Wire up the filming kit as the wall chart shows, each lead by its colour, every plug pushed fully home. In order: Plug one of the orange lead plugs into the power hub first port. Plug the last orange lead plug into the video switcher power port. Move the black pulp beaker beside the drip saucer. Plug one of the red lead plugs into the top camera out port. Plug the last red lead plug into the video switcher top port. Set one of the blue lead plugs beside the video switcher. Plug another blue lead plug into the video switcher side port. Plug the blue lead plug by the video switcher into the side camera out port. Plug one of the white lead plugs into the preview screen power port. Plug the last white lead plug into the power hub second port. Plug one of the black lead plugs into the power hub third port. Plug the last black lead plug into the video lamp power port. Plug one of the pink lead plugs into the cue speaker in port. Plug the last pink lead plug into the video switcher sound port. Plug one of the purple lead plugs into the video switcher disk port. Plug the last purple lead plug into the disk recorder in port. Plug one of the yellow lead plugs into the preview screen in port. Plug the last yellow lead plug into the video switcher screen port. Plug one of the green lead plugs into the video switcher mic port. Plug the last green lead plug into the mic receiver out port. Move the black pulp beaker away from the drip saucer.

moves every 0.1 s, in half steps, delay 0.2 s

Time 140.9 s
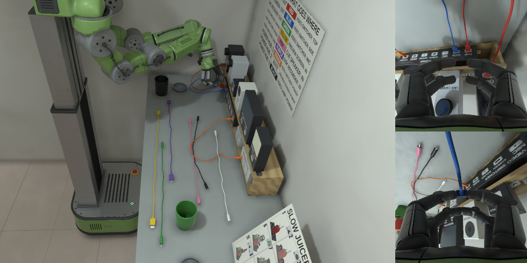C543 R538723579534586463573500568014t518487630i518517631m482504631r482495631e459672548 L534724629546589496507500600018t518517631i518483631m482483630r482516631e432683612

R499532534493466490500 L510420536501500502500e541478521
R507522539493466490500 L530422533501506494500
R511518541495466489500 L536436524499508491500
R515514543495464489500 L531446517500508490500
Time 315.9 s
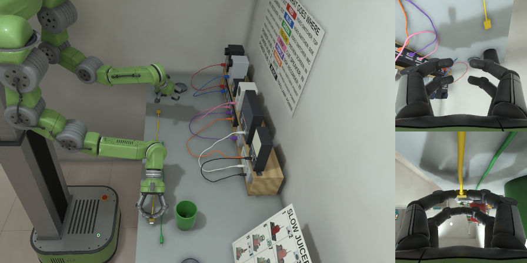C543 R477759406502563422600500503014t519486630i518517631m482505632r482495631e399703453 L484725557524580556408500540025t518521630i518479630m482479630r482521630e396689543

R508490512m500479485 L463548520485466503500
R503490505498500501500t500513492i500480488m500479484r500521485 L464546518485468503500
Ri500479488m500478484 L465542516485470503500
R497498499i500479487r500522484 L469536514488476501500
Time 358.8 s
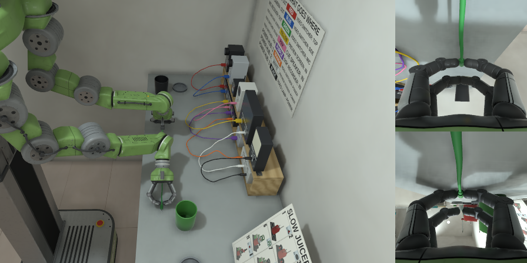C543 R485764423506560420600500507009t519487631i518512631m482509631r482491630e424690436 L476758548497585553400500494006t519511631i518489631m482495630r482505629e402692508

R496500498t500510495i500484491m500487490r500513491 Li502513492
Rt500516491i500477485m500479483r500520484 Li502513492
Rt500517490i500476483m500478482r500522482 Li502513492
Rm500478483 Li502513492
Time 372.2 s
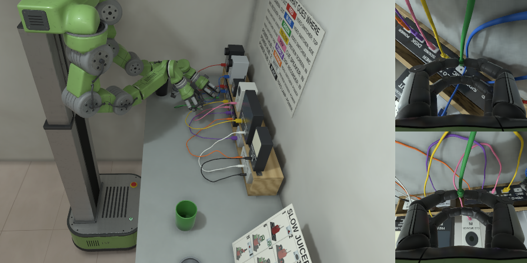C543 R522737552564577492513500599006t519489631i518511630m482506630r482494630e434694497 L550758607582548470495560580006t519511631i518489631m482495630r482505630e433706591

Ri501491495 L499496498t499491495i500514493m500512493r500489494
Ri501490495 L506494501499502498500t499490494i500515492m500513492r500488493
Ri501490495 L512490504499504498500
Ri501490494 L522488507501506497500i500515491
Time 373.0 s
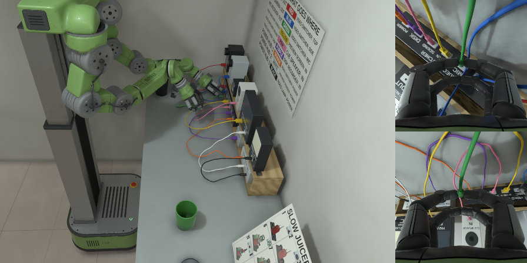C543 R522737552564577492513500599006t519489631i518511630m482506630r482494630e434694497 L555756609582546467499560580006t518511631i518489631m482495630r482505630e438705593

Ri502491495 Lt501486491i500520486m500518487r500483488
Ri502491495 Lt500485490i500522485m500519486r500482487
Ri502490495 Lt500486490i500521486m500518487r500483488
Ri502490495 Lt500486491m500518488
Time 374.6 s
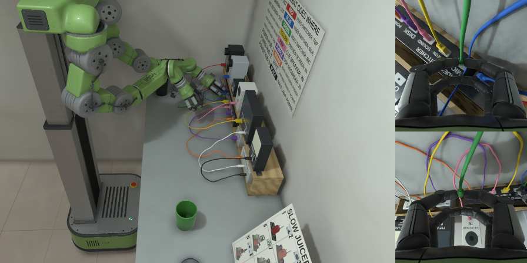C543 R522737552564577492513500599006t519489631i518511630m482506630r482494630e434694497 L559756609582546467498560580006t518511631i518489631m482495630r482505630e442704595

Ri503491495 L505496497500486476500
Ri503491495 L503494498500484476500
Ri503491495 L503492498499486481500
Ri503491495 L506492498
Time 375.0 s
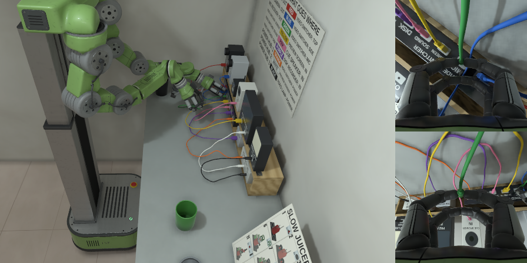C543 R522737552564577492513500599006t519489631i518511630m482506630r482494630e434694498 L560756609589537474499560580006t519511631i518489631m482495630r482505630e440706593

Ri503491495
Ri503491495
Ri503491495
Ri503491495
Ri503491495
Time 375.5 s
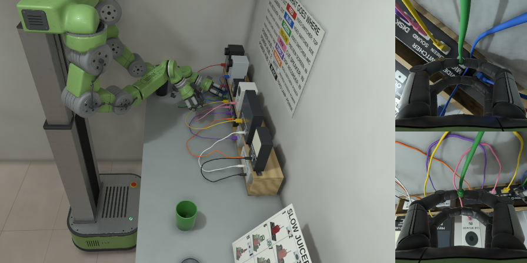C543 R522737552564577492513500599006t519489631i518511630m482506630r482494630e434694498 L560756609592532477499560580006t519511631i518489631m482495630r482505630e437709591

Ri503491495
Ri503491495
Ri503491495 L510490500
Ri503491495 L513488501
Ri503491495 L514488500
Ri503491495 L514488500
Ri503491495 L517488500
Ri503491495 L517488500
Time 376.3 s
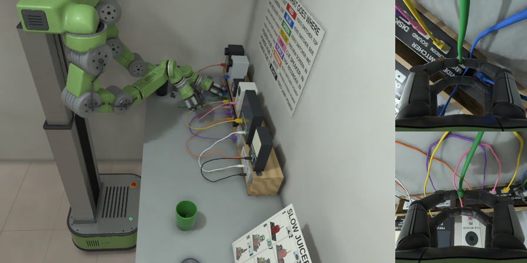C543 R522737552564577492513500599006t519489631i518511630m482506630r482494630e434694498 L560756610592532477499560580006t519511631i518489631m482495630r482505630e438708592

Ri503491495 L517488500
Ri503491495
Ri503491494
Ri504491494
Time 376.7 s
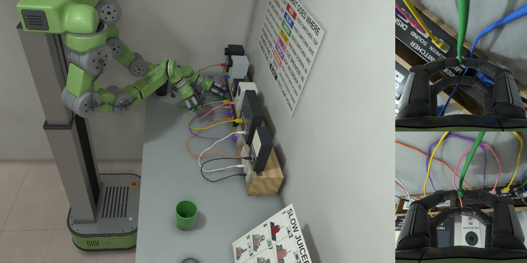C543 R522737552564577492513500599006t519489631i518511630m482506630r482494630e434694498 L561755610592532477499560580006t519511631i518489631m482495630r482505629e439708592

Ri504491495
Ri504491495
R501500497i504491495
Ri504491495 L506490498t500483488i500525482m500521483r500479484
Ri504491495 L501490497t500492494i500514491m500509493r500492493
Ri504491495 L498490497t500500499i500501498m500495500r500505500
Ri504491495 Lt499502499i500498499m500492501r500508501
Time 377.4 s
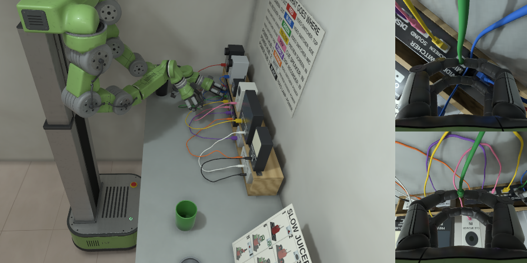C543 R522738552564577492513500599006t519489631i518511630m482506630r482494630e434694498 L561755610592532478499560580006t519511631i518489631m482495630r482505629e438708592

Ri504491495 Li500497500r500509502
Ri504491495 Lr500508502
Ri504491495 Lr500506502
Ri504491495 Lr500505502
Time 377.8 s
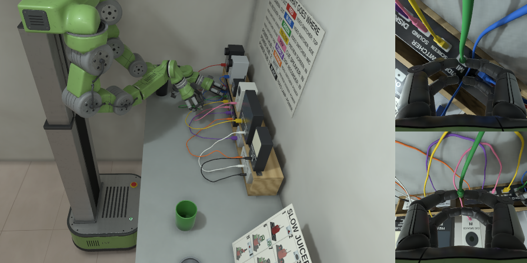C543 R522737552564577492513500599006t519489631i518511630m482506630r482494630e434694497 L561754609592531478499560580010t518514631i518487630m482488630r482511629e438708591

Ri504491495
Ri504491495
Ri504491495 Lr500504503
Ri504491495 L492494498t500498500
Ri504491495 L482486498
R501496504499498498500i504491495 L466470496501502502500t500498499r500502502
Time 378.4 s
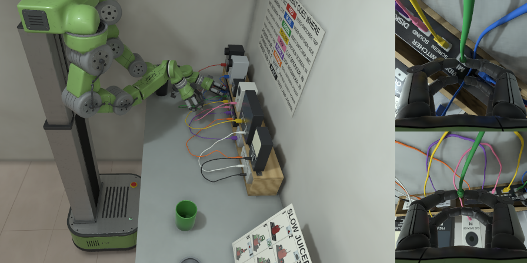C543 R522737552564577492513500599006t519489631i518511630m482506630r482494630e434694497 L561754610593531478499560580011t518514631i518487630m482487631r482514630e438708591

R503494512499496496500i504491495 L449452493502502503500r500499500
R514490527500494493500t499506496i504491495 L438432491505504507500t500499499r500497499
R525486544500492490500i505491495 L438418491508508509500r500497498
R536484560499488488500i505490495m500492495r500508495 L451410492512512514500t500501500
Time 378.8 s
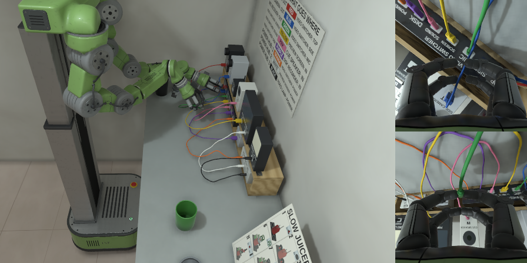C543 R524737556566575493510500599006t518489631i518511630m482506630r482494630e435694499 L551745609591534477498559581009t518512630i518487630m482487631r482516632e427708587

R545484569500486486500t500507496i504488493m500490493r500510493 L466408496516516520500r500498499
R551482574500486483500t501509495i504486492m500488492r500512492 L479406512521514524500
R554482572500486483500t501510494i504484490m500486491r500514491 L488408528522510526500
R556482564500486486500t500511493i504483489m500485489r500515489 L494412545525506526500
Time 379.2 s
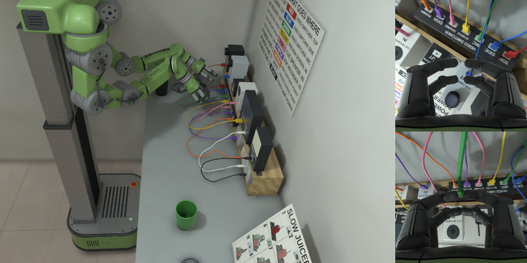C543 R534733570573568498502500600006t518489631i518511630m482506630r482494630e441692509 L543726609584548474499549587010t518513630i518487630m482487631r482513631e424703586

R557484555502488489500t500512492i504481487m500483488r500517488 L500416560525502526500
R553486542503490491500i504481487 L499428569525498526500
R547490526503492493500i504481487 L494444572525494526500
R535494512i504481487 L484472562525492526500
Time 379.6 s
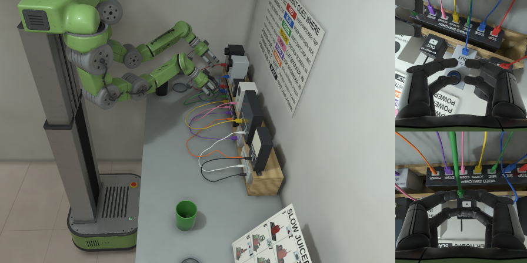C543 R545730581578562504495500600006t518489631i518511630m482506630r482494630e447689517 L542712619574564482494534594010t518513630i518487630m482487631r482513631e431696591

R522496504501498497500i504481487 L472498551524488527500
R509498499i504481487 L461524539521488527500
Rt500508495i504486492m500488493r500512493 L454540529520486525500
Rt500505497i505491495m500492496r500508496 L454548517516488523500
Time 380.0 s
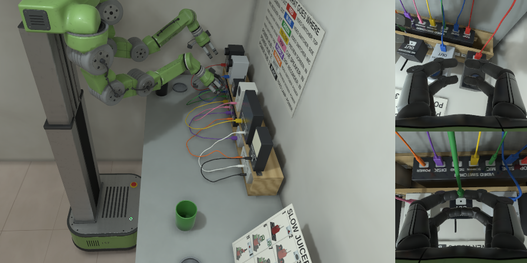C543 R552730585580560506492500600006t518489631i518511630m482506630r482494630e453686521 L537710634559581500481513597010t518513630i518487630m482487631r482513631e439689596

Ri505491495 L459548511512490521500
R499498498i505491495r500508495 L470536506507492514500
Rt500506497i505491495 L479524502506494508500
Ri505491495 L490510500
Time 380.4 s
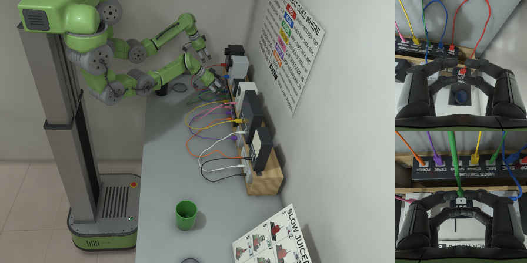C543 R552730585580560506492500600006t518489631i518511630m482506630r482494630e453686521 L528720638547588512473502596010t518513630i518487630m482487631r482513631e436691593

Ri505491495
Ri505491495
Ri505491495
Ri505491495 L498498497
Ri505491495
Ri505491495
Ri505491495
Ri505491495
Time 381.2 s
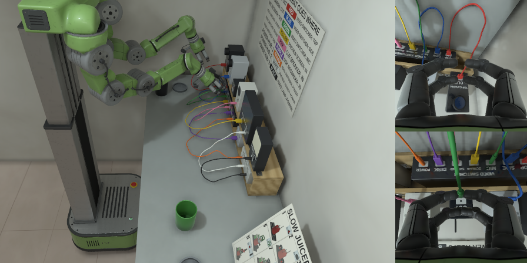C543 R552730585580560506492500600006t518489631i518511630m482506630r482494630e453686521 L527721638545588513471500596010t518513630i518487630m482487631r482513631e436691593

Ri505491495
Ri505491495
R499498496i505491495
Ri505491495
Ri505491495
Ri505491495
Ri505491495
R499496498t500507496i504488493m500490494r500510494
R504494499501500502500t500508495i504487492m500489492r500511492
R512490499i504487492
R522490500499502503500t500509495i504486492m500488492r500512492
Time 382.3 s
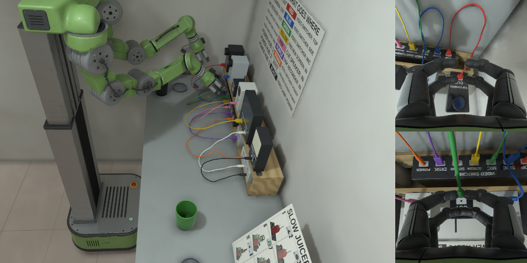C543 R552729585580560506492500600006t518489631i518511630m482506630r482494630e453686521 L527721638545588513471500596010t518513630i518487630m482487631r482513631e436691593

R524490500501502504500i504486492
R519492499i504485491m500487492r500513492
R511496498i504486491m500488492
Ri504486491
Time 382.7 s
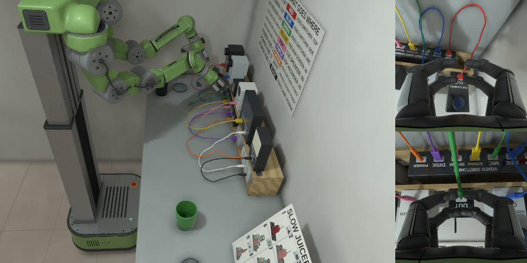C543 R557728585578562506493500600006t518489631i518511631m482506630r482494630e457683523 L527721638545588513471500596010t518513630i518487630m482487631r482513631e436691593

Ri504486491
Ri504486491
Ri504486491
Ri504486491
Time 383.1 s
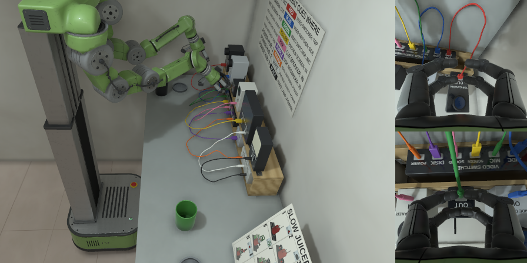C543 R558728585578562506493499600006t518489631i518511630m482506630r482494630e458682523 L527721638545588513471500596010t518513630i518487630m482487631r482513631e436691593

Ri504486491
Ri504486491
R502496496i504486491
R505496497i504486491
R508498497i504486491
R509498499i504486491
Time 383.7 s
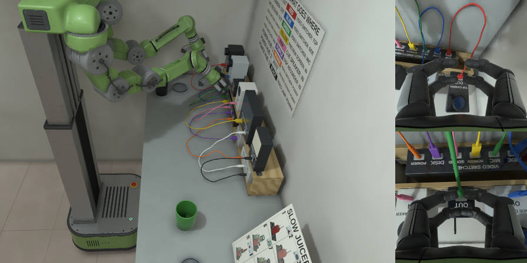C543 R558728585578562506493499600006t518489631i518511630m482506630r482494630e458682523 L527721638545588513471500596010t518513630i518487630m482487631r482513631e436691593

R509498499i504486491
R509498499i504486491
R506498498i504486491
R503498498499500496500i504486491
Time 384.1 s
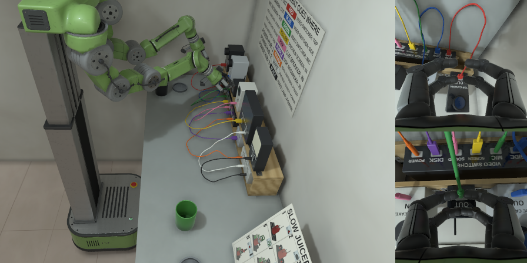C543 R561728585578562506493499600006t518489631i518511630m482506630r482494630e460681524 L527721638545588513471500596010t518513630i518487630m482487631r482513631e436691593

R503494498500500483500i504486491
R501494497503500469500t500510494i504484490m500486491r500514491
R498496497504500463500t500512493i504481488m500483489r500517489
R498494497504500466500t500513492i504480487m500482487r500518487
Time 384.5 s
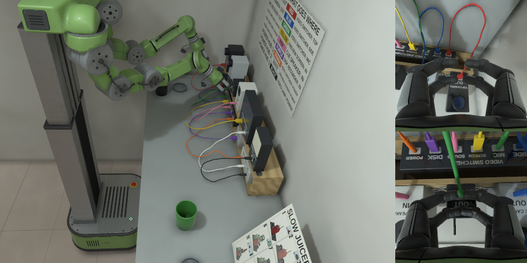C543 R562727585581558506493500600006t518489631i518511630m482506630r482494630e459682524 L527721638545588513471500596010t518513630i518487630m482487631r482513631e436691593

R502494499t500512493i504481488m500483489r500517489
R504494499t501514491i504479486m500481486r500519486
R503496498501500497500t501516490i504476483m500479484r500522484
Rt500517488i503474481m500476481r500524481
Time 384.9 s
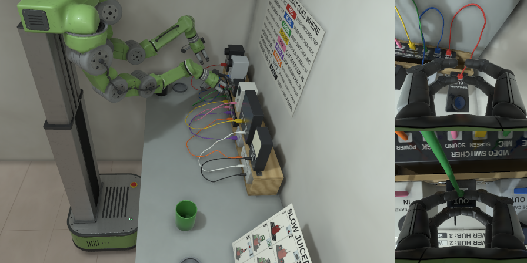C543 R562726585591541507493500600006t517489631i518511630m482506630r482494630e455689523 L527721638545588513471500596010t518513630i518487630m482487631r482513631e436691593

R501498497t500518487i503473479m500475479r500525479
Ri503473479m500476480r500524480
Ri503473479
Ri503473479
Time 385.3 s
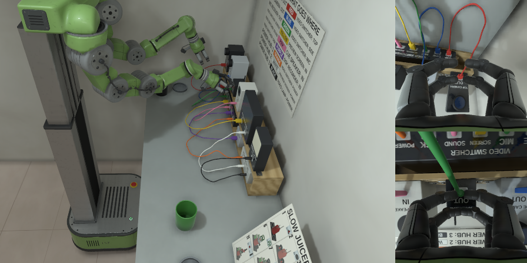C543 R562726585592540507493500600006t517489631i518511630m482505630r482495630e455689523 L527721638545588513471500596010t518513630i518487630m482487631r482513631e436691593

Ri503473479
R503498498i503473479
R506498498i503473479
R508496497i503473479
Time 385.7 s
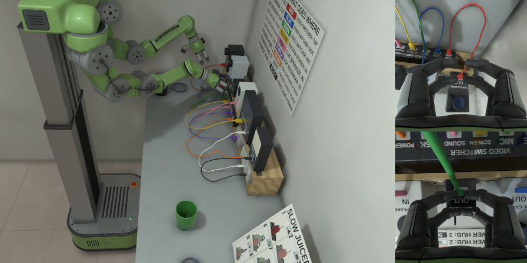C543 R562726585592540507493500600006t518489631i518511630m482505629r482495630e455689523 L527721638545588513471500596010t518513630i518487630m482487631r482513631e436691593

R511496498i503473479
R512498499i503473479
R513496498i503473479
R515496497i503473479
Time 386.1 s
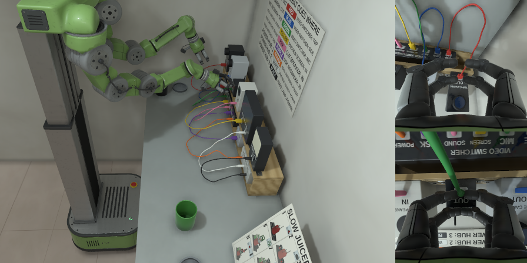C543 R563726585591540507493500600006t518490630i518512630m482505629r482495630e456689523 L527721638545588513471500596010t518513630i518487630m482487631r482513631e436691593

R516496499i503473479
R516496499i503473480
R516496499i503473479
hold
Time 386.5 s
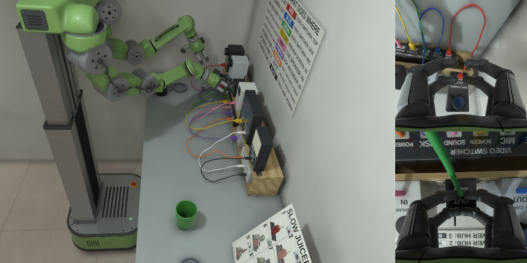C543 R564726585591540507493500600006t518489630i518512630m482505629r482495630e457688524 L527721638545588513471500596010t518513630i518487630m482487631r482513631e436691593

hold
hold
R506496498t500517488i500475483m500478483r500522483
R501496497t500508495i500487493m500489493r500511493
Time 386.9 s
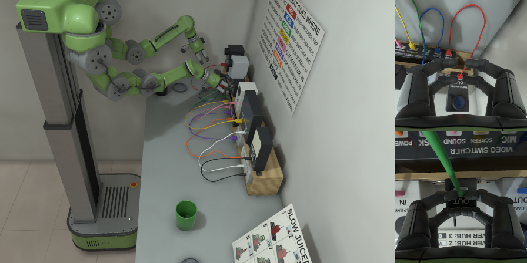C543 R564726585592540507493500600006t518489630i518512630m482505629r482495629e457688524 L526721638545588513471500596010t518513630i518487630m482487631r482513631e436691593

R498496497t500499500i500499500m500499500r500501500
Ri500501500m500501500r500499500
Rt500498500i500502500m500501500r500499500
Rt500498500i500502500m500501500r500498500
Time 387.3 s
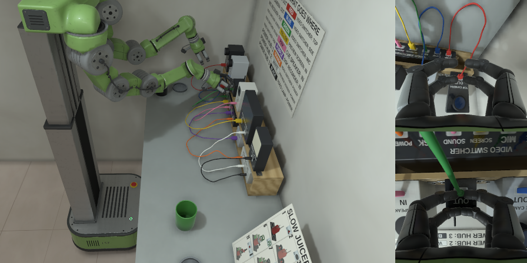C543 R564726585592540507493500600007t518488631i518512631m482506630r482494630e456688523 L527721638545588513471500596010t518513630i518487630m482487631r482513631e436691593

Rt500497500i500502500m500502500r500498500
Rt500499500
Rt500501500i500500499m500501500r500499500
Ri500498500m500501500
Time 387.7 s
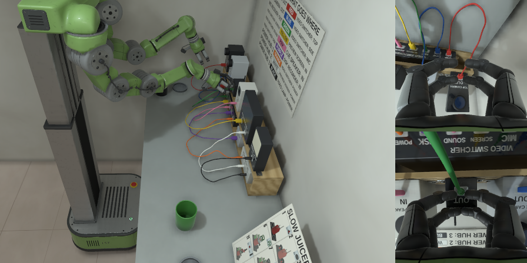C543 R564726585592539507493500600012t518486631i518514630m482508629r482492630e456689523 L527721638545588513471500596010t518513630i518487630m482487631r482513631e436691593

R496498498
R488492496i500499500r500499500
R477482491
R460468477m500501500r500499500
R446460457499500503500t500499500i500501500m500505501r500495501
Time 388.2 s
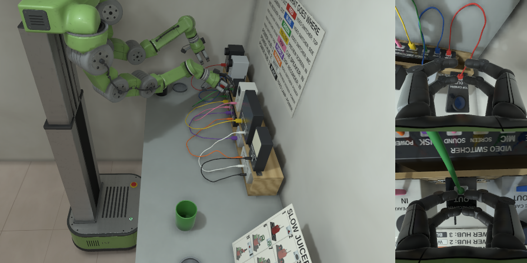C543 R562725585592540507493500600010t518487631i518513630m482509630r482491630e454689522 L527721638545588513471500596010t518513630i518487630m482487631r482513631e436691593

R448462431499500506500
R460470409500500507500t501499500
R475484396500500507500
R487494393498500508500m500501500r500499500
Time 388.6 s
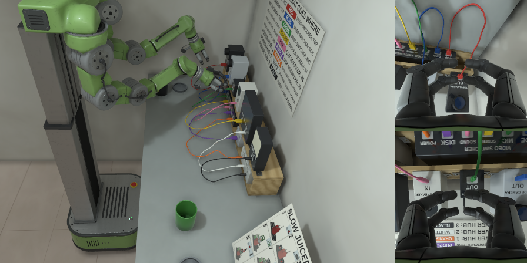C543 R552718575590542507492500600011t518486631i518513630m482513630r482487630e447693513 L527721638545588513471500596010t518513630i518487630m482487631r482513631e436691593

R498500390498502508500
R503504391498502508500
R506506392498502508500
R510508391498500508500
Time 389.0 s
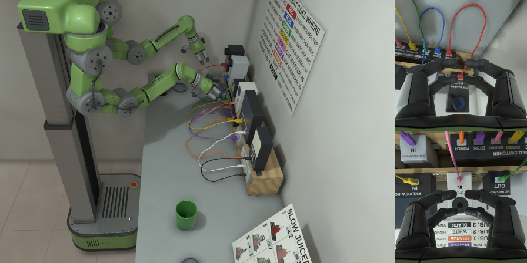C543 R550717550587549507492500600012t519486631i518514630m482514631r482486631e437697495 L527721638545588513471500596010t518513630i518487630m482487631r482513631e436691593

R518514396498500508500
R526516403498502508500
R533518424500502507500
R537520451
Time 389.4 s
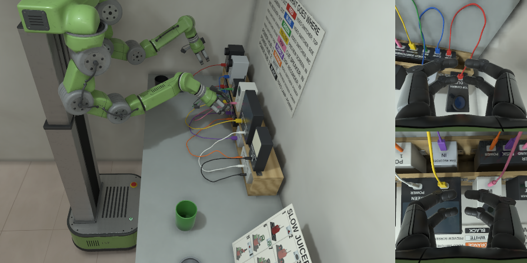C543 R553720530584553507491500600012t519486631i518514630m482514631r482486631e434697489 L527721638545588513471500596010t518513630i518487630m482487631r482513631e436691593

R531518474
R520510491498500501500
R508504497
hold
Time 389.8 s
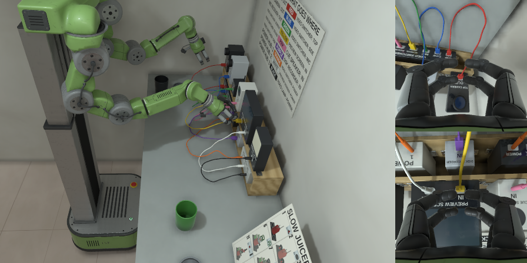C543 R561724521583556507492500600012t519486631i518514630m482514631r482486631e438697488 L527721638545588513471500596010t518513630i518487630m482487631r482513631e436691593

L496498498
hold
hold
hold
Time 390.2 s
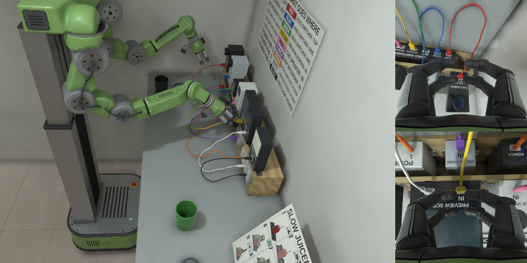C543 R561724521582556507492500600012t519486631i518514630m482514631r482486631e438697488 L527721638545588513471500596010t518513630i518487630m482487631r482513631e436692593

hold
hold
R497500499
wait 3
R502500499t500497500i500503500m500503500r500497500
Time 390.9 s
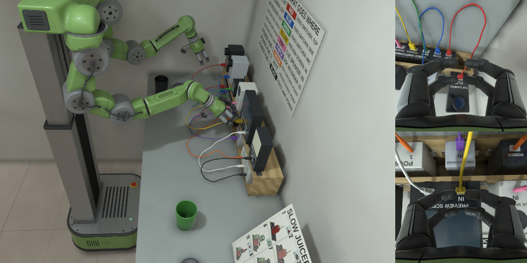C543 R561724521582556507492500600012t519486631i518514630m482514631r482486631e438697488 L527721638545588513471500596010t518513630i518487630m482487631r482513631e436692593

R507502500
R512504499t500498500
R516506499502502499500
R513512498
R509512499
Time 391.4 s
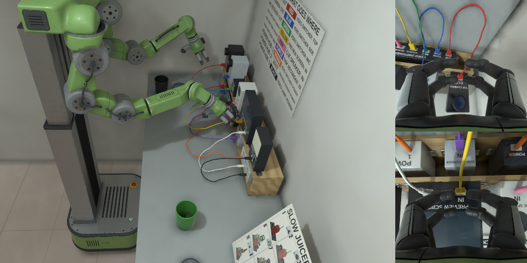C543 R563725522582556507492500600017t519483631i518516630m482516631r482484631e440697488 L527721638545588513471500596010t518513630i518487630m482487631r482513631e436692593

R504508499
R502506499
hold
hold
